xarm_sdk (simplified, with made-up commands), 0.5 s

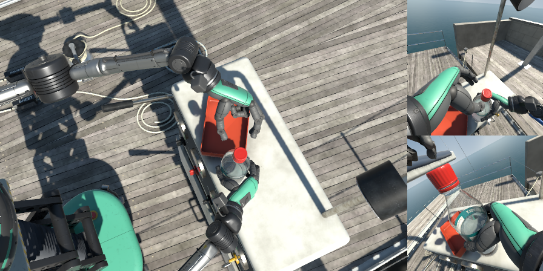R 655 -76 118, 7 87 -49, 100 -8 0, 61, tips 15 5 124, 20 79 126, 3 82 126, -13 84 121, -28 78 109. L 663 -53 302, -17 -61 -78, -96 27 1, 52, tips 15 -13 124, 23 -80 125, 7 -81 125, -10 -40 66, -21 -39 60. Camera 471 -287 1065, 14 32 -94, 91 -41 0
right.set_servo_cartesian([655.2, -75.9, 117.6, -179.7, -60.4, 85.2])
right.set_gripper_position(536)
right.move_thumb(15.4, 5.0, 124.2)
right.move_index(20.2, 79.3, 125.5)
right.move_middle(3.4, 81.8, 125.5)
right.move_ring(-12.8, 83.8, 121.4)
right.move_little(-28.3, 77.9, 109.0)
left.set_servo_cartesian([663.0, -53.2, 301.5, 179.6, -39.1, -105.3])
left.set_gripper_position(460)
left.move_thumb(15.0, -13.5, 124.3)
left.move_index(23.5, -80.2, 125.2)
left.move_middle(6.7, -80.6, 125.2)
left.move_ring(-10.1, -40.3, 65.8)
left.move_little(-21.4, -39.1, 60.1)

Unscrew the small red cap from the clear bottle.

right.set_servo_cartesian([654.7, -76.7, 118.9, -179.7, -60.4, 85.1])
right.set_gripper_position(403)
right.move_thumb(15.5, 37.3, 120.3)
right.move_index(20.1, 61.0, 122.4)
right.move_middle(3.9, 70.4, 123.4)
right.move_ring(-12.2, 79.8, 121.3)
right.move_little(-27.2, 75.0, 109.0)
left.set_servo_cartesian([653.8, -86.3, 267.2, 179.6, -39.2, -105.3])
left.set_gripper_position(425)
left.move_thumb(15.0, -17.0, 124.3)
left.move_index(23.5, -78.2, 125.2)
left.move_middle(6.7, -78.6, 125.2)
left.move_ring(-10.0, -40.0, 66.5)
left.move_little(-21.5, -39.1, 59.7)
